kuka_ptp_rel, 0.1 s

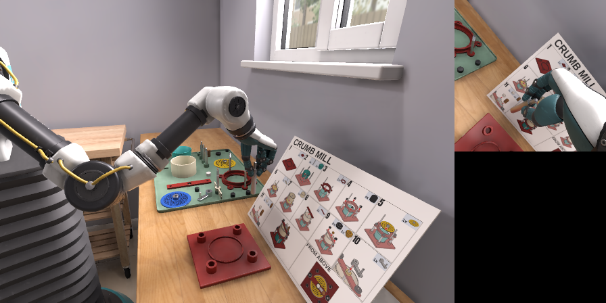R joints 34 36 92 35 -87 0, 558 -439 202, 0 0 -100, 100 1 0, 6, tips 15 36 124, 24 59 125, 6 56 125, -10 42 57, -22 41 52. Torso joints 370. Base. Camera 139 -878 490, 56 75 -36, 81 -59 1

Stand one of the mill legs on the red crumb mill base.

PTP_REL {A1 0.07, A2 -0.06, A3 -0.14, A4 -0.05, A5 0.02, A6 -0.08}
GRIP(0.0)
SET_base({forward -4.3, left -6.0, turn_left -2.12})
